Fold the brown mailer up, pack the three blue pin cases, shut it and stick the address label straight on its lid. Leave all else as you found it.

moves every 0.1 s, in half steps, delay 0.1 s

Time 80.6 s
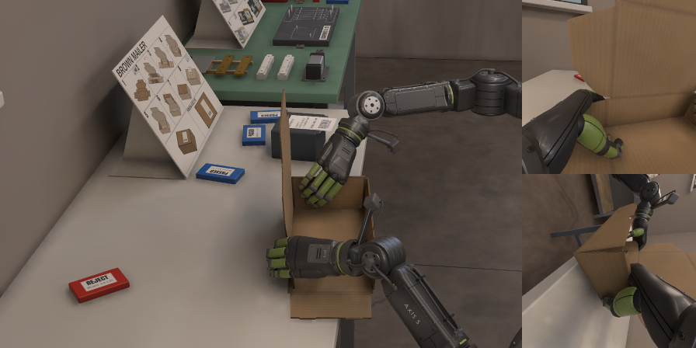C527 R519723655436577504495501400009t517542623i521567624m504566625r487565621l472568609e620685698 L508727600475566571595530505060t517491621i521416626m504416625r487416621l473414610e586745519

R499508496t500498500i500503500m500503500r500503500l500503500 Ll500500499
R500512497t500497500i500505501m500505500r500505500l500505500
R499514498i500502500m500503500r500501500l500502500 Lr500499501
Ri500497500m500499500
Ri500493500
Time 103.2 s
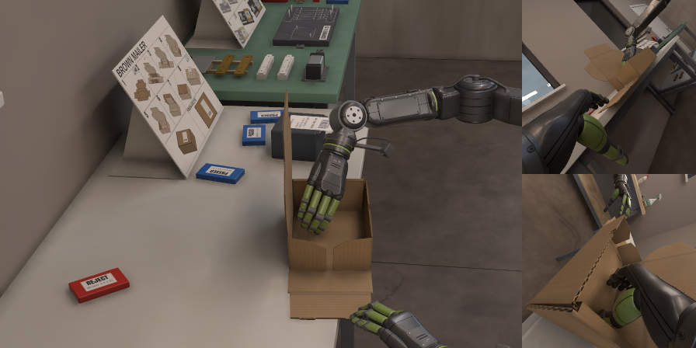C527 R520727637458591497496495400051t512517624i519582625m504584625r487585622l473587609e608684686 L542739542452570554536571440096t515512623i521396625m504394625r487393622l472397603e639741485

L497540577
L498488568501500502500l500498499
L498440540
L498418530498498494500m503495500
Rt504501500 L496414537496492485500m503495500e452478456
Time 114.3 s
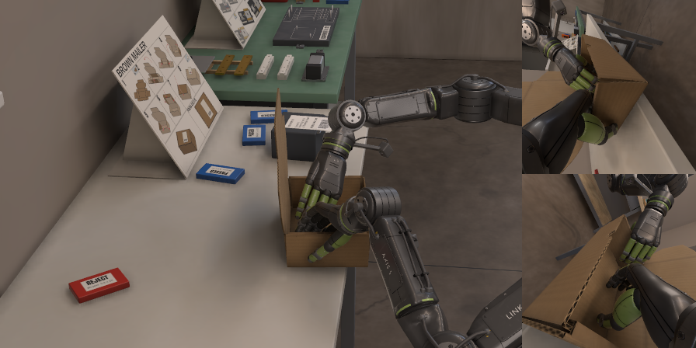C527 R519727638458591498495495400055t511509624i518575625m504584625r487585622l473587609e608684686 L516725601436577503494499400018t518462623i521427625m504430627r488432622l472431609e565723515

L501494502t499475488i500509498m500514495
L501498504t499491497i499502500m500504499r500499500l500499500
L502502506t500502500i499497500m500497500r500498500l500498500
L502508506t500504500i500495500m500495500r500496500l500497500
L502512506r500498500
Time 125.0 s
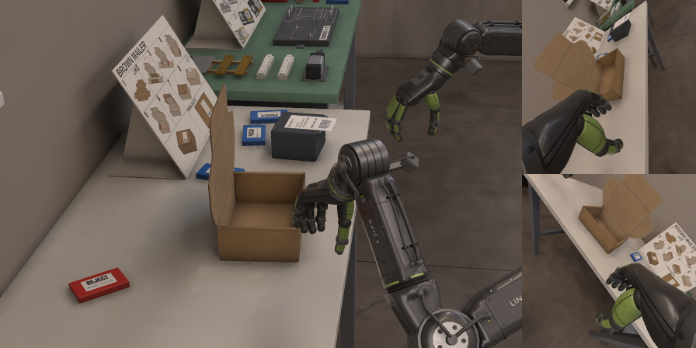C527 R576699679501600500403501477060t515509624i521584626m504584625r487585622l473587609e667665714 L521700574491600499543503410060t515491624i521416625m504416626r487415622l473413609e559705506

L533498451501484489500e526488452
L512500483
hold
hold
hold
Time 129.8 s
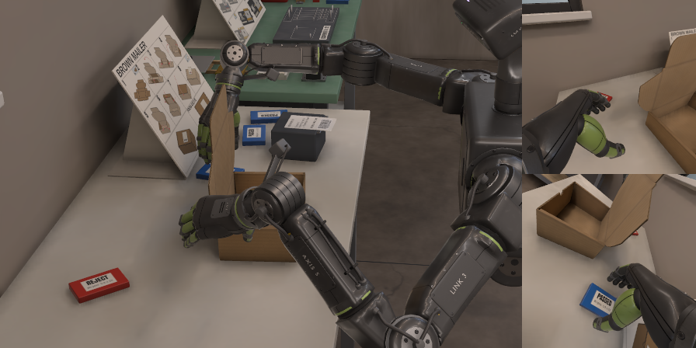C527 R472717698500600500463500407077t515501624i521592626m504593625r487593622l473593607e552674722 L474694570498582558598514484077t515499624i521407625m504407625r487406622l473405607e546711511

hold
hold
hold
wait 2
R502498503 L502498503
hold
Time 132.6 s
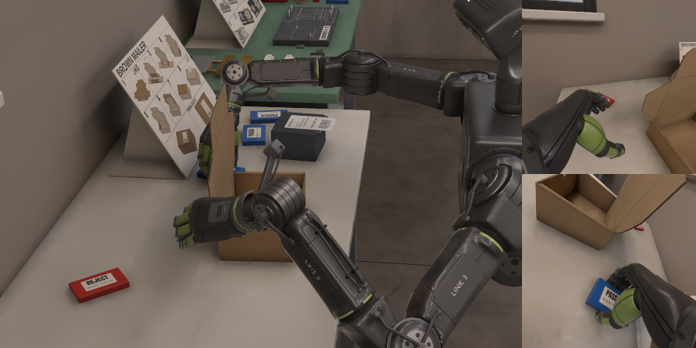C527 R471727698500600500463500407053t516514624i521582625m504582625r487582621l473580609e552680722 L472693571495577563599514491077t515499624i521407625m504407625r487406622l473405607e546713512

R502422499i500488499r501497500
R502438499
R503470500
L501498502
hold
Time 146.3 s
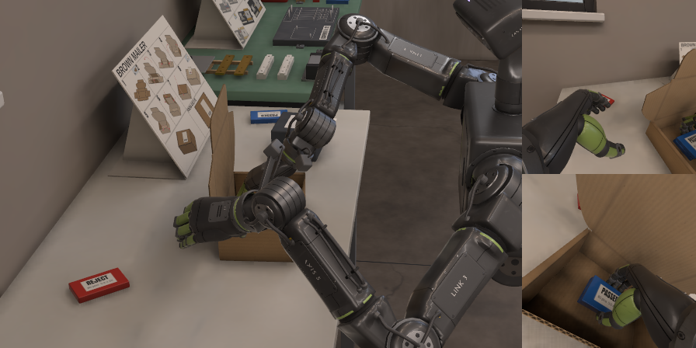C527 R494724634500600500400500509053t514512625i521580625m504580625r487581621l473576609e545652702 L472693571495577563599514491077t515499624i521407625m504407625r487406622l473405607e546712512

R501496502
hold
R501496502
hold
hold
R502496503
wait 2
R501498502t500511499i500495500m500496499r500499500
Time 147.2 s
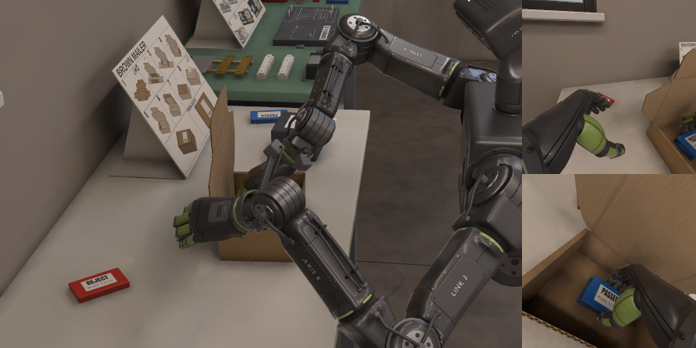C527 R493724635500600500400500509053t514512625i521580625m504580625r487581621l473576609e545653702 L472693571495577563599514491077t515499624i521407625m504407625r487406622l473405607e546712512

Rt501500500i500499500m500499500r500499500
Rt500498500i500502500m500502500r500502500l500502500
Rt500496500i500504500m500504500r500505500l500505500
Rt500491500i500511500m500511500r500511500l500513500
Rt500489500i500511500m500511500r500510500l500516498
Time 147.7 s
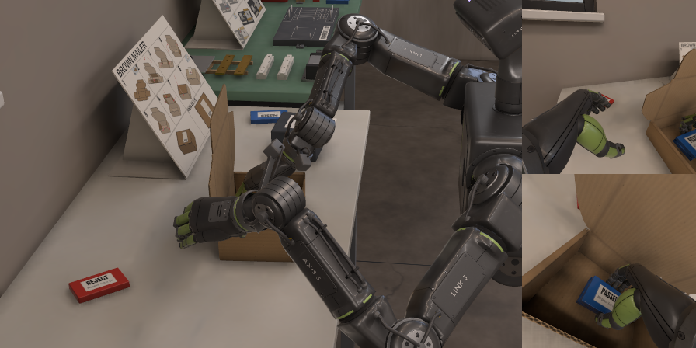C527 R493724635500600500400500509058t515509625i521582626m503583625r487583621l473579609e545653702 L472693571495577563599514491077t515499624i521407625m504407625r487406622l473405607e546712512

Rt500493500i500507500m500507500
Rt500498500
R503474500
R503428500t500501500m501500500
R504404515500506500500l499500500
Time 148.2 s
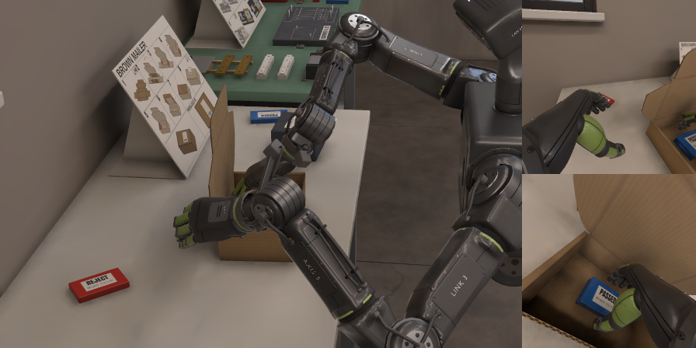C527 R493720635500600500400500509078t515500625i521593626m503593625r487593621l473595607e545652702 L472693571495577563599514491077t515499624i521407625m504407625r487406622l473405607e546713512

R506408536500514500500e532454518
R506436559500524500500e534464527
R508470581500532500500e530482535
R508492591500538500500e527494540
R509496595500540500500e527498540
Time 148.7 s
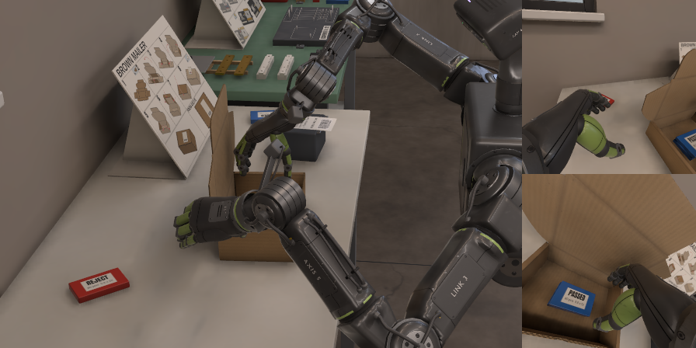C527 R495703649500600500404500529077t515501625i521593626m504593625r487593621l472595607e554642709 L472693571495577563599514491077t515499624i521407625m504407625r487406622l473405607e546713512

R508496593500538500500e528498539
R509496592500538500500
R509496595502538499500
R508496593502538499500
R507498596501536502500e529504533
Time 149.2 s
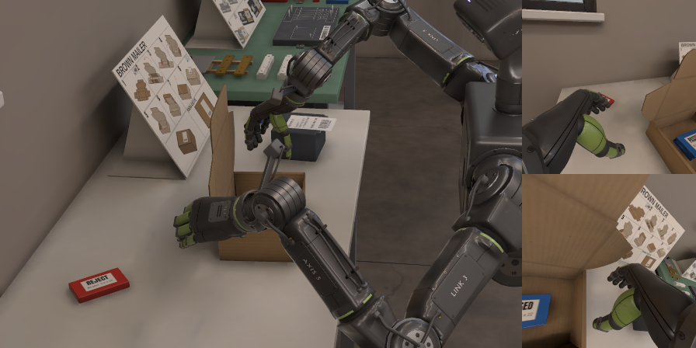C527 R496703672500600500419500559077t515501625i521593626m504593625r487593621l472595607e562643720 L472693571495577563599514491077t515499624i521407625m504407625r487406622l473405607e546713512

R506500605501534502500e533506538
R503500607500530500500e533512538
R500502610502528499500e533518538
R500504610502524499500e530520535
R502506608500524500500e530518532
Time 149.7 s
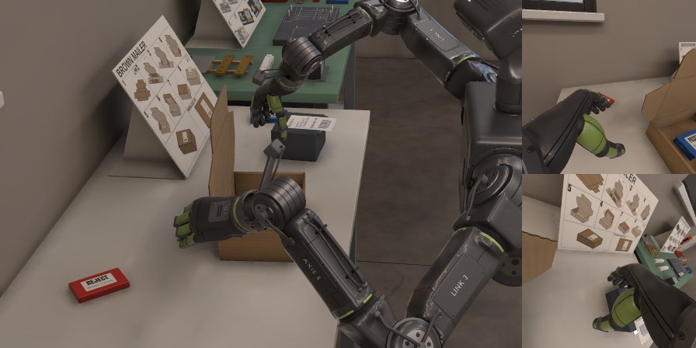C527 R497703703500600500443500582077t515501625i521593626m504593625r487593621l472595607e570646730 L472693571495577563599514491077t515499624i521407625m504407625r487406622l473405607e546713512

R500504607501524502500e527518527
R500504610501524502500e523518523
R500504610500524500500e520516519
R500504607500524500500
R499504608503524500500
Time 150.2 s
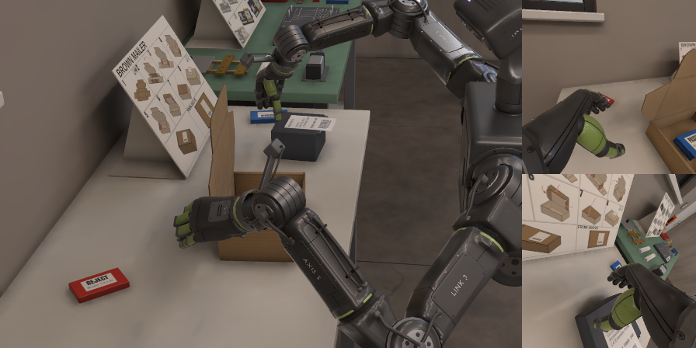C527 R497705733500600499463501593077t515501625i521593626m504593625r487593621l472595607e578651738 L472693571495577563599514491077t515499624i521407625m504407625r487406622l473405607e546713512

R500504607503524500500
R500502607501524502500
R499502608501524502500
R499504608500524500500
R500504607500524500500
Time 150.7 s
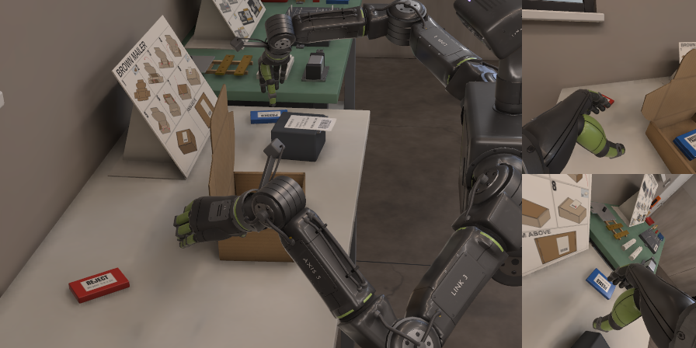C527 R496706763500600500485500599077t515501625i521593626m504593625r487593621l472595607e578656740 L472693571495577563599514491077t515499624i521407625m504407625r487406622l473405607e546713512

R499522590503520500500
R500558558503514500500
R500562528503508500500
R500530510
R500504500
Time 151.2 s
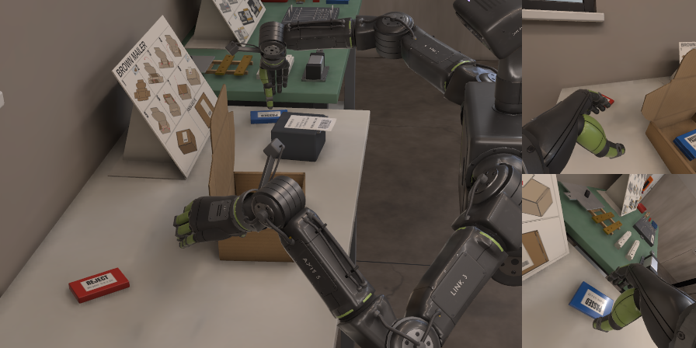C527 R496717781501600500499500600077t515501625i521593626m504593625r487593621l472595607e572663739 L472693571495578563599514491077t515499624i521407625m504407625r487406622l473405607e546713512

hold
hold
hold
hold
R502498496
hold
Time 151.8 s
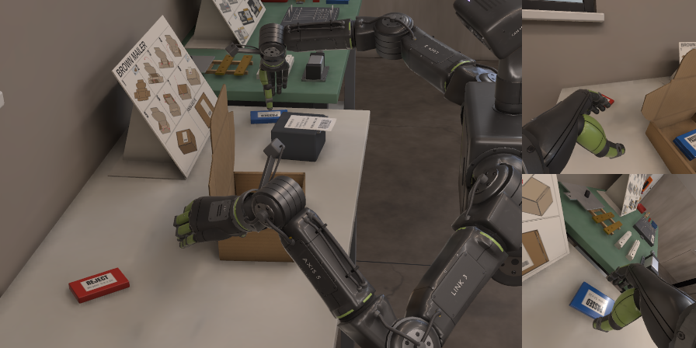C527 R496717780500600500499500600077t515501625i521593626m504593625r487593621l472595607e572664739 L472693571495577563599514491077t515499624i521407625m504407625r487406622l473405607e546713512

R502496499
hold
hold
R495522494
R491544489
R494548492
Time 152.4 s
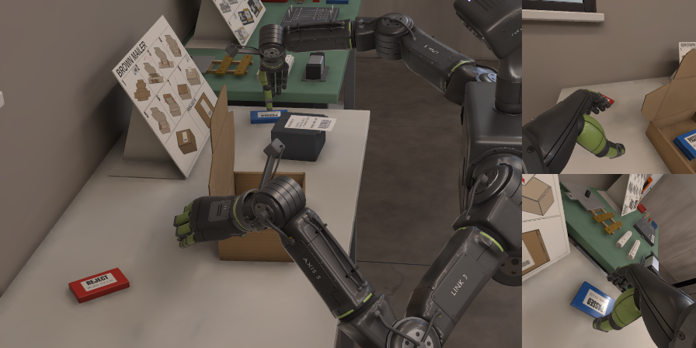C527 R496719780500600500499500600077t515501625i521593626m504593625r487593621l472595607e572665738 L472693571495577563599514491077t515499624i521407625m504407625r487406622l473405607e546713512

R498538497
R502520499
hold
hold
R502498499
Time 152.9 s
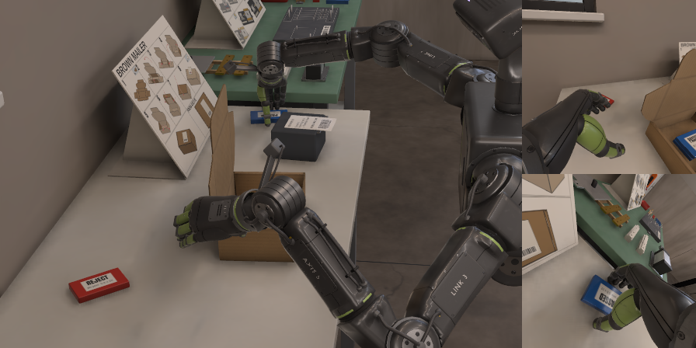C527 R494728779500600500499500600077t515501625i521593626m504593625r487593621l472595607e570668738 L472693571495577563599514491077t515499624i521407625m504407625r487406622l473405607e546713512

Rt500504500i500496500m500494500r500494500l500496502
Rt500510500i500490500m500488500r500488500l500490502
Rt500510500i500490500m500488500r500488500l501488502
Rt500509500i500490500m500494500r500495500l500491500
Rt500499500i500501500m500499500r501500500l500496499
Rt500503500i500500499m500499500r500499500
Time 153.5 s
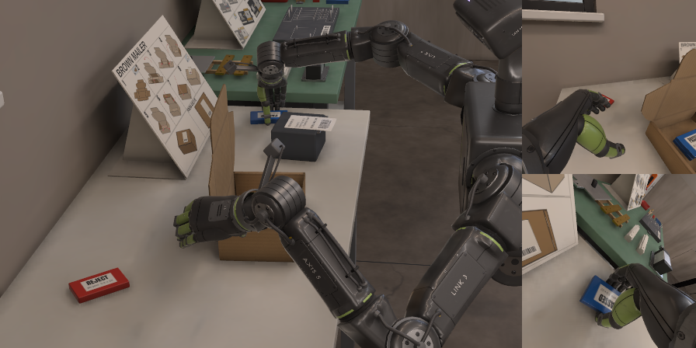C527 R494728779500600500499500600056t515510625i521582626m504581626r487581621l473581610e570668738 L472693571495577563599514491077t515499624i521407625m504407625r487406622l473405607e546713512

Rt501511499i500496499m500496499
Rt501519498i500491500m500494499r500497500
R503492500t501517498i500493500
R503468500t501520497i500489499m500490499r500497500l500496500e503484498
R502440499i500488498e502474496
R500424497m500490498r500497500e505470493
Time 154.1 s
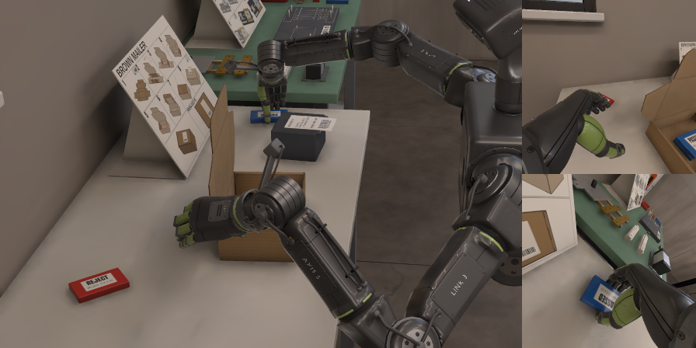C527 R495726779500600500499500600053t516513625i521581626m504581626r487581622l473579610e571667738 L472693571495578563599514491077t515499624i521407625m504407625r487406622l473405607e546713512

R503426498r500497500e499470493
R503454498
hold
hold
Rt499521496i500490499m500492498r501497499
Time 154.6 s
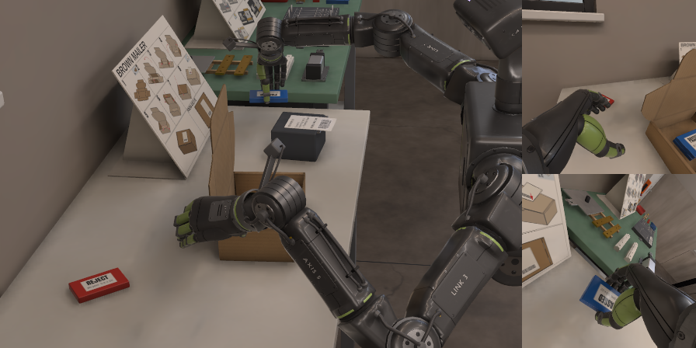C527 R495713779500600500499500600053t516512625i521580625m504579626r487580622l473576610e571661737 L472693571495577563599514491077t515499624i521407625m504407625r487406622l473405607e546713512

R502494499
R502472493500498500500
R501434482500494500500
R502428455498488501500
R502458419500478500500
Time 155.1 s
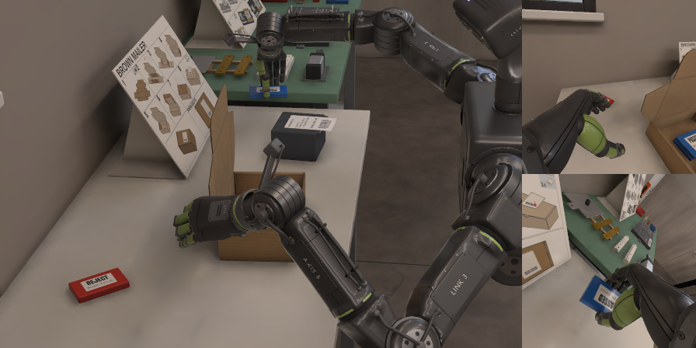C527 R494707777500600500497500600053t515512624i521580625m504579626r488580621l473576610e572659737 L472693571495578563599514491077t515499624i521407625m504407625r487406622l473405607e546713512

R502486399500470500500e530484512
R501496392500468500500e525486509
R501496392500470500500e512488503
R501496392497470500500e504490499
R501496392497468500500e500490497
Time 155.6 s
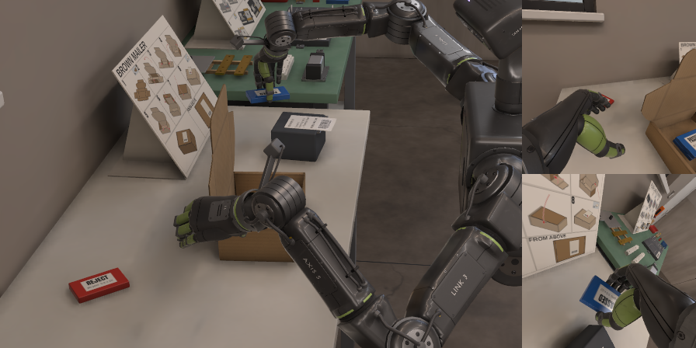C527 R494702752500600501471499596053t515512624i521580625m504579626r488580621l473576610e578655739 L472693571495577563599514491077t515499624i521407625m504407625r487406622l473405607e546713512

R501496392499468498500e495490494
R503496394500470500500e490490490
R503496394498470501500e487488487
R501496395497468500500e481488482
R501496395499468498500e475488479
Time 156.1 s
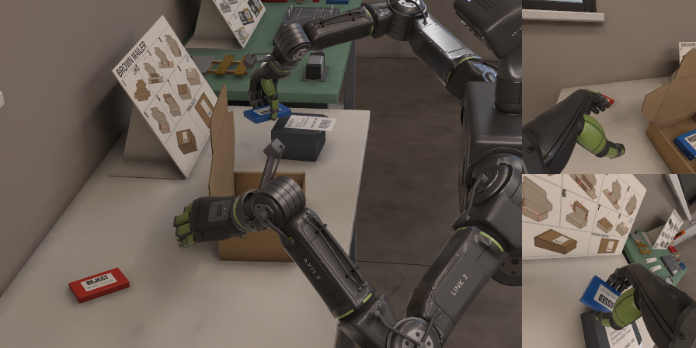C527 R494702722499600501445499583053t515512624i521580625m504579626r488580621l473576610e577652737 L472693571495577563599514491077t515499624i521407625m504407625r487406622l473405607e546713512

R501496395500470500500e471488477
R501496395500470500500e470486472
R501496395499470498500e468486469
R503496394497468500500e466488466
R503496394498468501500e466488463
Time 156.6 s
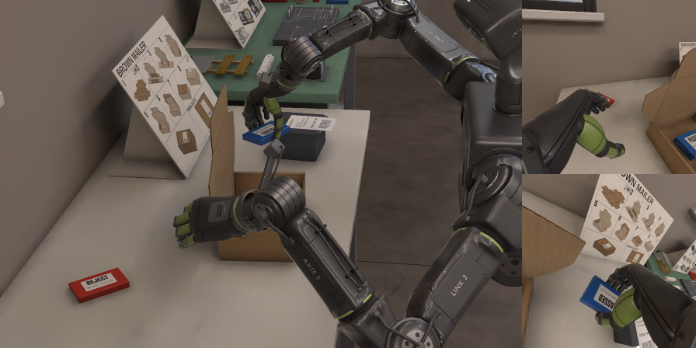C527 R494702693500600501423500564053t515512624i521580625m504579626r488580621l473576610e569648730 L472693571495577563599514491077t515499624i521407625m504407625r487406622l473405607e546713512

R502496396500470500500e464488457
R502496396500470500500e464488454
R502496396498470501500e463492453
R501496395498468501500e463494450
R501496398500468500500e463496447
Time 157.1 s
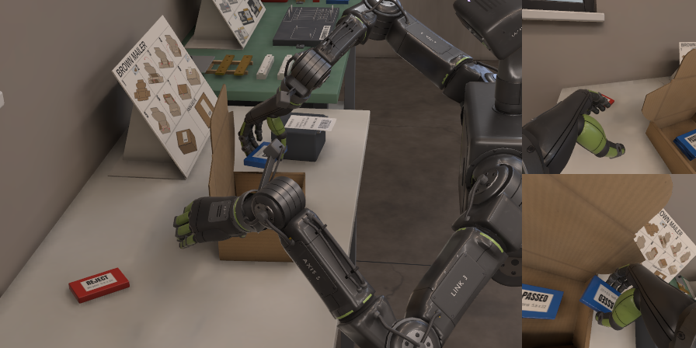C527 R494702664500600500408500539053t515512624i521580625m504579626r488580621l473576610e559645719 L472693571495577563599514491077t515499624i521407625m504407625r487406622l473405607e546713512

R502498396500470500500e465496443
R503504398497470500500e464502439
R502530419497476500500e468514454
R502566458498486501500
R502580486
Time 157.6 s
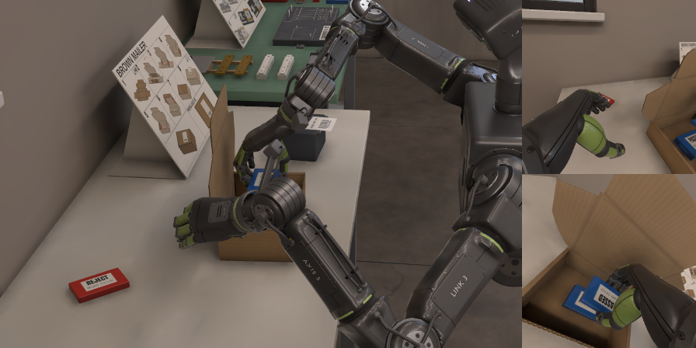C527 R493705636500600500401500512053t515512624i521580625m504579626r488580621l473576610e549645704 L472693571495577563599514491077t515499624i521407625m504407625r487406622l473405607e546713512

R503564500
R502536503500500500500
R504512502
hold
hold
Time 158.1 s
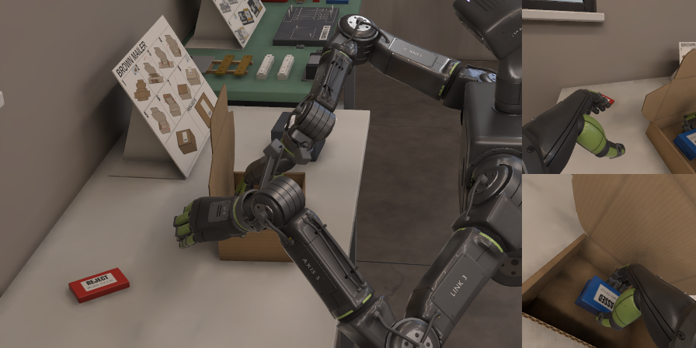C527 R493720634500600500400500509053t515512624i521580625m504579626r488580621l473576610e545653703 L472693571495577563599514491077t515499624i521407625m504407625r487406622l473405607e546713512

hold
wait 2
R501496504
R502496506
hold
hold
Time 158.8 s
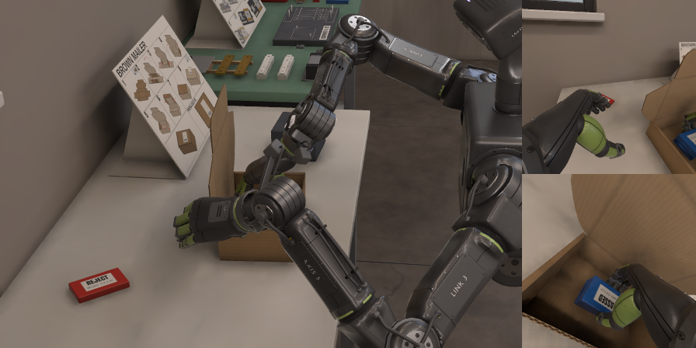C527 R493720635500600500400500509053t515512624i521580625m504579626r488580621l473576610e545653703 L472693571495577563599514491077t515499624i521407625m504407625r487406622l473405607e546713512

hold
Rt499511499i499495499m500496499r500499500
Rt501500500i500499500m500499500r500499500
Rt500498500i500502500m500502500r500502500l500502500
Rt500496500i500504500m500504500r500505500l500505500
R503498500t500491500i500511500m500511500r500511500l500512500
Rt500490500i500511500m500512500r500511500l500513499
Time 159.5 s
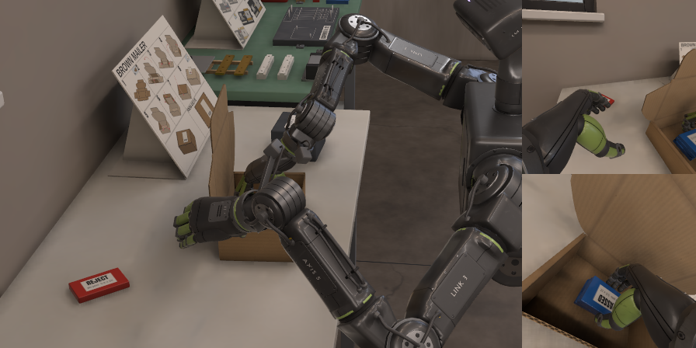C527 R493720635500600500400500509060t515508624i521583625m504583626r488583621l473580610e545653703 L472693571495577563599514491077t515499624i521407625m504407625r487406622l473405607e546713512

Rt500494500m500508500
Rt500499500l500506498
R502474503r500501500
R502430503e517464502
R506408521498494501500e533454525
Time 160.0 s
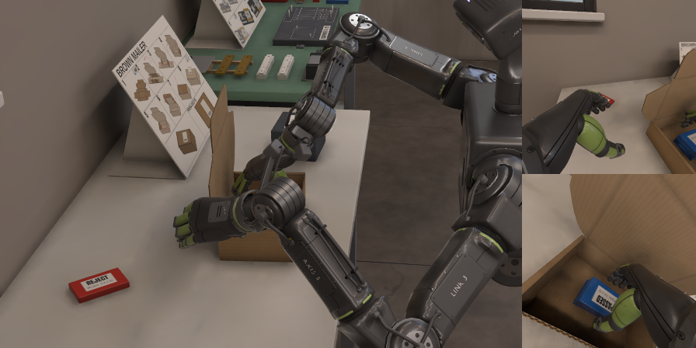C527 R493716635500600500400500509077t515501624i521593625m504593626r488593621l473594607e546652703 L472693571495577563599514491077t515499624i521407625m504407625r487406622l473405607e546713512

R512418551495486504500
R518440580494478505500
R520460599494472505500
R520472606492470506500
R522478608492470506500e589538600
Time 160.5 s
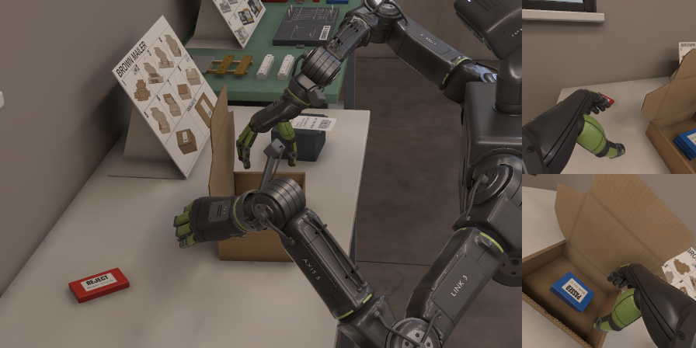C527 R497699653496600495400496491077t515501624i521593625m504593626r488593621l473594607e560648722 L472693571495577563599514491077t515499624i521407625m504407625r487406622l473405607e546713512

R517482606491472507500
R513490607490474510500
R508498611489478511500
R507500612486480511500
R503498600483490508500
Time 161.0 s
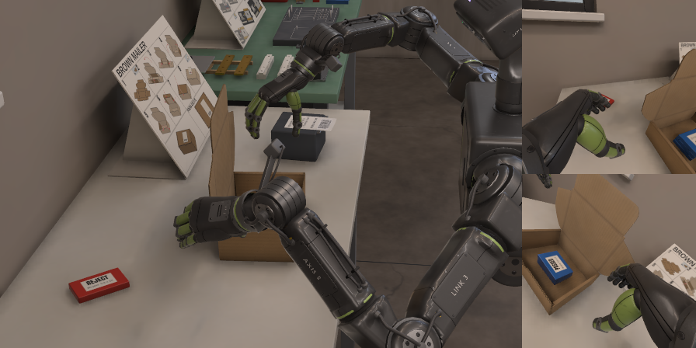C527 R500696682489598484406484469077t515501624i521593625m504593626r488593621l473594607e585662745 L472693571495577563599514491077t515499624i521407625m504407625r487406622l473405607e546713512

R495494578477506503500
R492492555473518498500e530512509
R490492539472524494500
R488490530474526493500
R488490530474526493500
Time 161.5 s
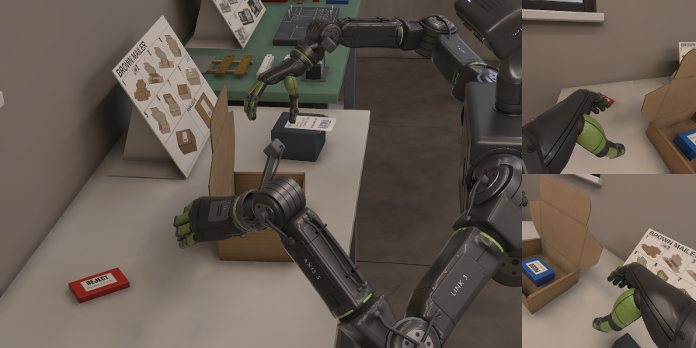C527 R498694699486592463404478484077t515501624i521593625m504593626r488593621l473594607e597669750 L472693571495577563599514491077t515499624i521407625m504407625r487406622l473405607e546713512

R489490531475526494500
R491492530473526495500
R490492529472526494500
R490492529474526493500
R492494522481520495500
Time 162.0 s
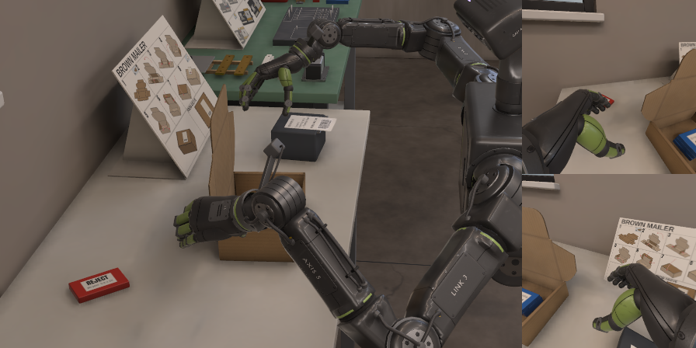C527 R494692707480581445402484513077t515501624i521593625m504593626r488593621l473594607e601671751 L472693571495577563599514491077t515499624i521407625m504407625r487406622l473405607e546713512

R497496510490510497500
hold
hold
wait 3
R502498496
hold
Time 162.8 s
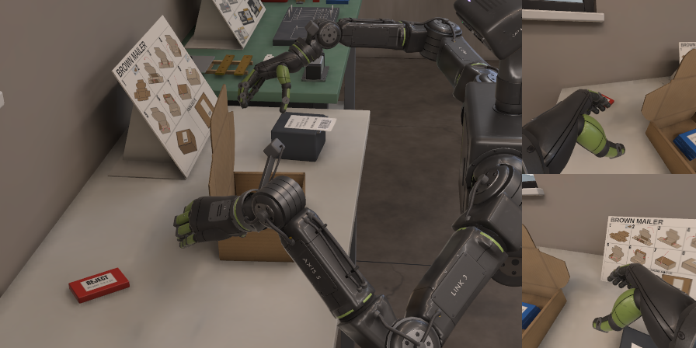C527 R493691709477578441403487520077t515501624i521593625m504593626r488593621l473594607e601672751 L472693571495577563599514491077t515499624i521407625m504407625r487406622l473405607e546713512

hold
hold
B496498503
B486492513
L506496501500500500500 B474486523
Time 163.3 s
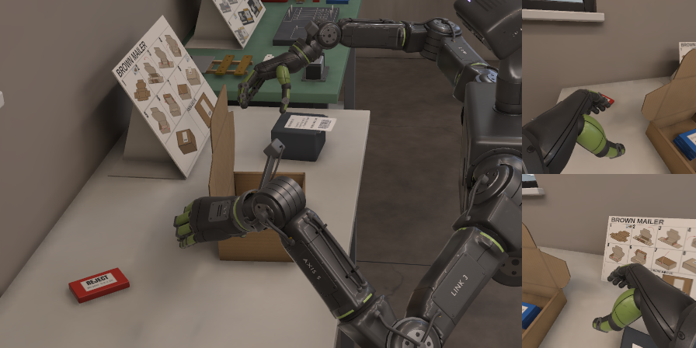C527 R493692708478578441403487520077t515501624i521593625m504593626r488593621l473594607e601672751 L472693571495577563599514491077t515499624i521407625m504407625r487406622l473405607e547713512

B469483528
B474486522
B487493511
hold
L485508494
